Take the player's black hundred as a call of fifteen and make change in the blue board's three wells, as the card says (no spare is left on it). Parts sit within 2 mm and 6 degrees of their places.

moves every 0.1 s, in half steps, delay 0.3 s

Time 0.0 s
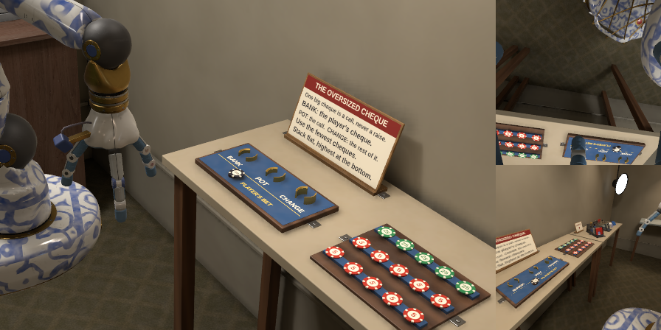C530 R450662504500600500470500595142t500418647i571541647m429541647e379586542

hold
B502499500
B509495500
B518489500
B527484500
B534480500
B540477500
B543474500
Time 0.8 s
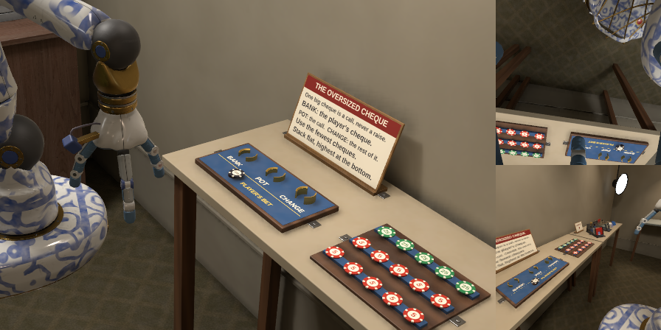C530 R455662502500600500470500595142t500418647i571541647m429541647e383586541

B547472500
B548471500
B547473500
B544474500
B540477500
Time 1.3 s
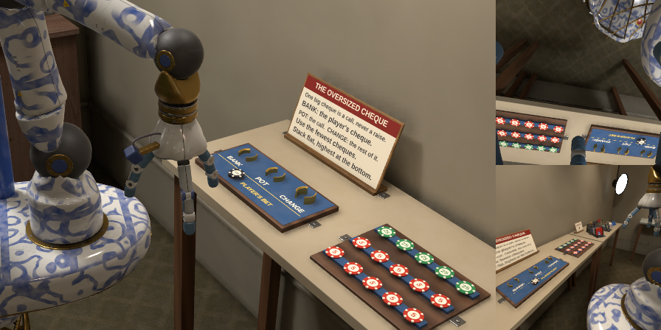C530 R480662497500600500470500595142t500418647i571541647m429541647e407586535

B533480500
B527484500
B518489500
B509495500
hold
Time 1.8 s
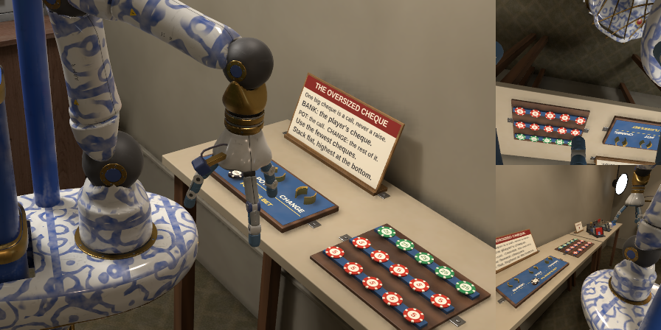C530 R504662491500600500470500595142t500418647i571541647m429541647e432586530

hold
hold
hold
hold
hold
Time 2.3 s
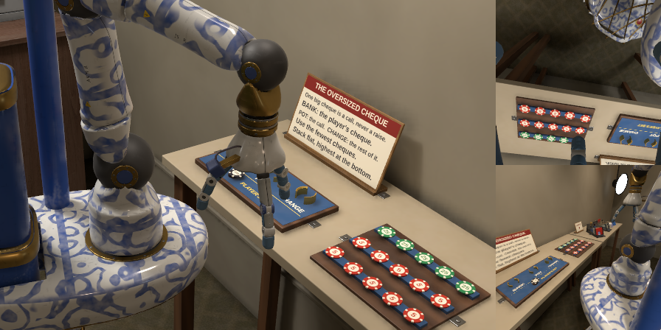C530 R507662491500600500470500595142t500418647i571541647m429541647e437586529

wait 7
R501504510499512498500t500504500i497498500m503498500
R500510523499524498500t500509500i492495500m508495500
R499516542499530496500t500512500i490494500m510494500
R500522558501530496500t500510500i491495500m509495500
R500528573501530496500t500508500i491495500m509495500
R499532584501532496500t500506500i491495500m509495500
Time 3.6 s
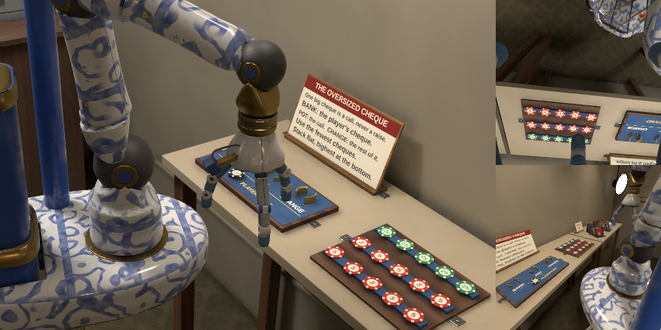C530 R508663494501600499481501598135t500424647i565537647m435537647e436586529

R498534590501532496500t500505500i491495500m509495500
R499536592501534496500t500506500i491495500m509495500
R499536592501536498500t500507500i491495500m509495500
R499536592501536496500t500507500i490495500m510495500
R498536590501536496500t500508500i490494500m510495500
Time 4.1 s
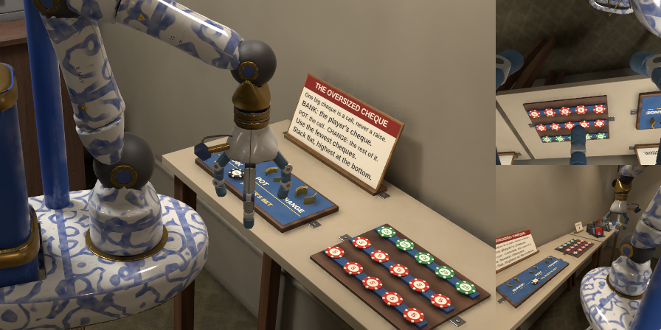C530 R508671514505600497509502600106t500437647i552530647m448530647e428588530

R496534590503538495500t500508500i490494496m510494496
R497536592503540495500t500508499i490494491m510494491
R496536590503540495500t500508500i491495489m509494489
R496536590503540495500t500510496i496498494m504498494
R496534590503538495500t500512492i498499496m502498496
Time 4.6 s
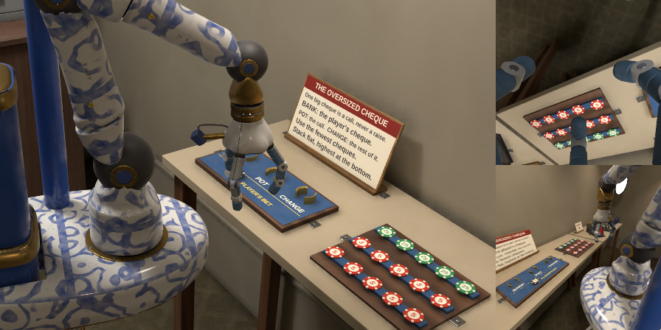C530 R507681538507600494542502591076t500448647i537521645m463522645e428587533

R497536592501540496500t500511490i500499500m500500499
R497536592501540496500t500508499i492495495m508495495
R496536590503538495500t500498502i499500499m501500499
R496536590503538495500t500500498
R494538591501538496500t500505495i497498499m503498499
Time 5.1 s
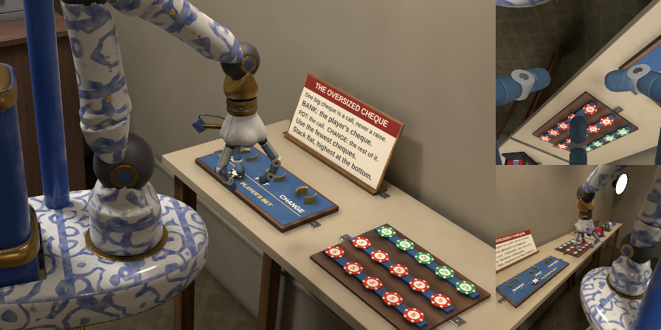C530 R506690561510599490571500570054t500464638i530517636m470517636e436586537

R495540593501536496500t500502496i502501501m498501501
R494540591503536495500t500500498
R494540591503534495500t500498499
R494542591501534496500i502501500
R494544591501534498500
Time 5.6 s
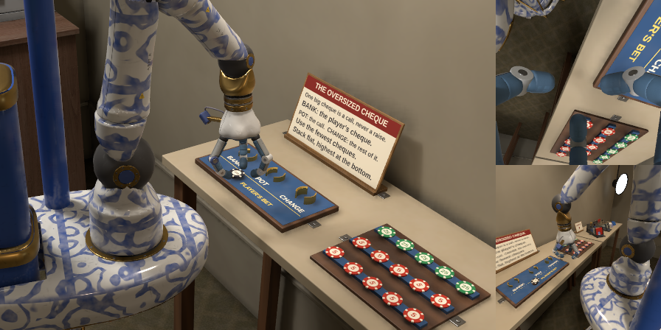C530 R505700584511598486590496543047t500467636i527516635m473515634e457585544

R494544591501532496500
R495544587501530496500
R496542580501530496500
R496538568501530496500e536542561
R498528551501520498500
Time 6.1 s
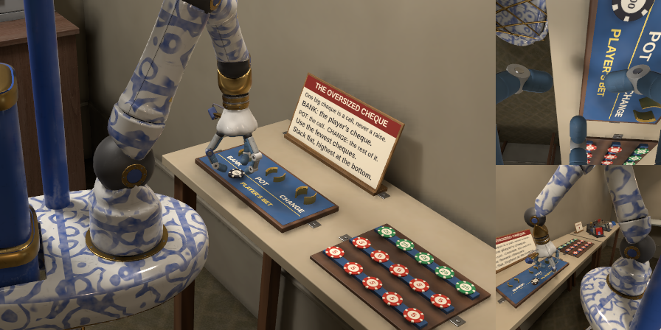C530 R504711607510598483599492514052t500466635i530517635m471517635e479593559

R499520534501510498500
R499514517
R500510506
hold
hold
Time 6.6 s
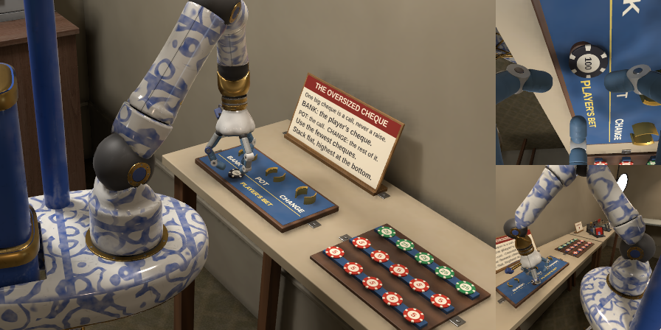C530 R503719621510598481599490496052t500466635i530517635m471517635e487603573

hold
R507502502
R512506505
R512514505
R507518502
R502518501
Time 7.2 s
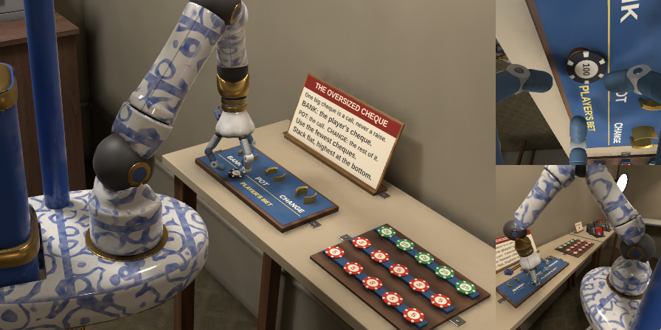C530 R503720622510598481599489496052t500466635i530517635m471517635e488604575

R500516500
R500512500
R500508500
hold
hold
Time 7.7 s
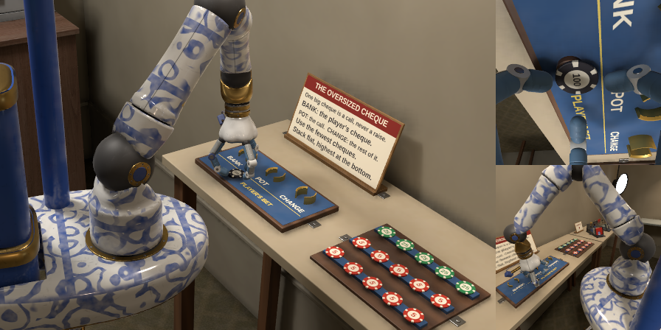C530 R505724623510598481599489496052t500466635i530517635m471517635e490606577

hold
Rt500506497i496497497m504498497
hold
Ri496498498
Rt500501499i496498499m503498499
Rt500499500i498499500m504497500
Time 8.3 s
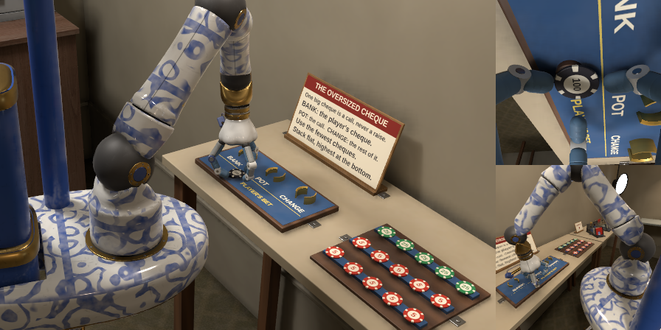C530 R505725623510598482599489496048t500469634i528516634m472516634e490607577

Rt500497502i498499499m502499499
hold
Rt500500499i497498499m501499499
hold
R500496500
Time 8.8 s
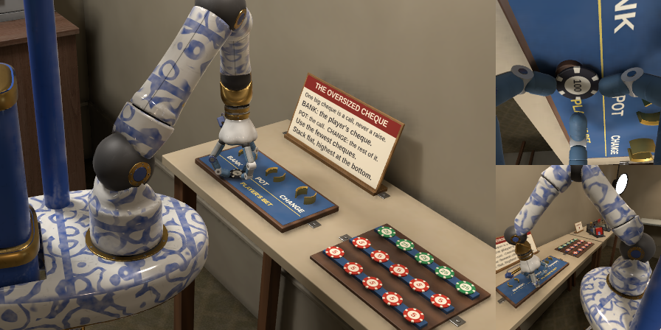C530 R505725623510598482599489496041t500469634i525514632m477513632e490607577

R500486500501498502500m501500500
R501472502
R509466524500496500500
R517470562500492500500
R525482589500488500500
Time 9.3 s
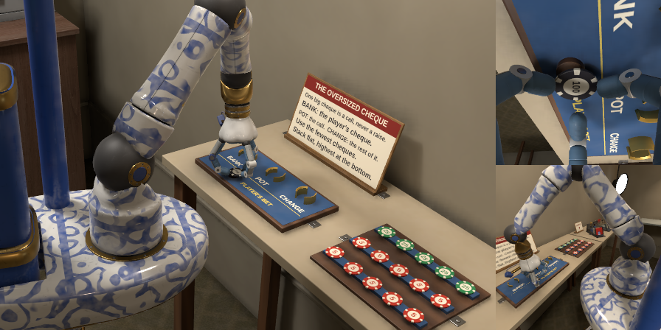C530 R505723623509598482599490497040t500469632i523514632m478513632e490606577

R527496596500486500500
R524508585500486500500
R518514564502488499500
R511514539501490498500
R504512515
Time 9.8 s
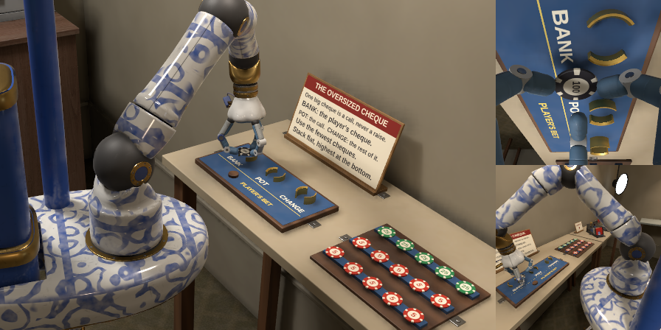C530 R510718641510598482599491506040t500469632i523514632m478513632e492612583

R499508504
hold
hold
hold
R501506502497494497500
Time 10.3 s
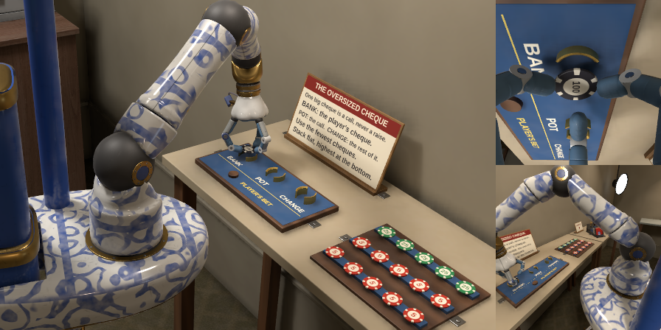C530 R512721648512598483599490511040t500469632i523514632m478513632e493619590

R501512504492490494500
R499516504
R499516502
R499514498e509510502
R500510500
R502506499
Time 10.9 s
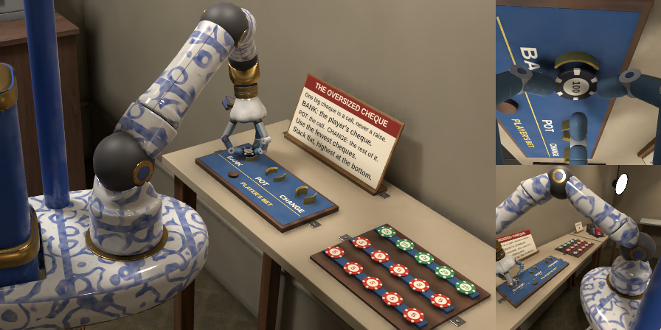C530 R512723649516597480598488516040t500469632i523514632m478513632e492621592

R500504500
hold
hold
hold
hold
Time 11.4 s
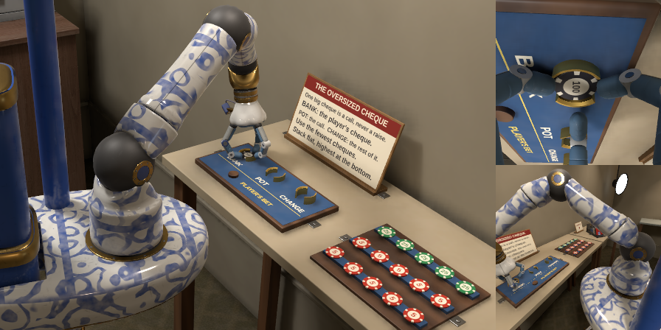C530 R513726648516597480598487516040t500469632i523514632m478513632e493623593

Rt500501500i499500500
Rt500499501i501501500m499501500
Rt500498503i502501500m498501500
Ri503501500m497502500
Rt500497503i506503503m494503503
Rt500497502
Rt500496501
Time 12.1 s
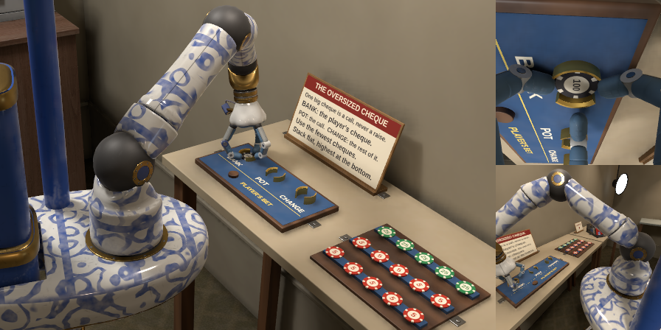C530 R512726648516597480598487516042t500468634i524515632m477514632e493623593

Rt500496501m498501501
Rt500496501
R500494500t500498499i502501501
R500478500t500499497
R510464485t500500499
R528458459t500502501
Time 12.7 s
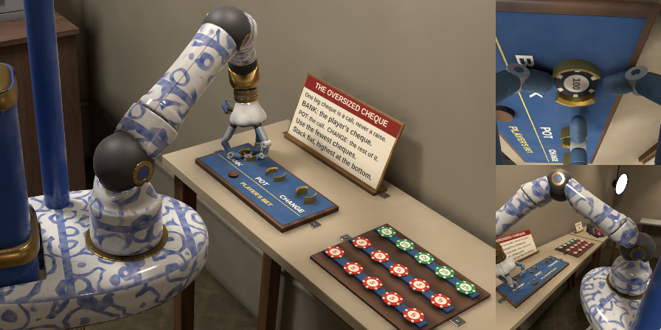C530 R513726648516597480598488516050t500466635i528517634m471516635e493622592

R546468433500502500500t500501502
R557484415500506500500
R563496407500508500500t500500501m499501501
R567498404501510502500
R566498403501512502500e523478440
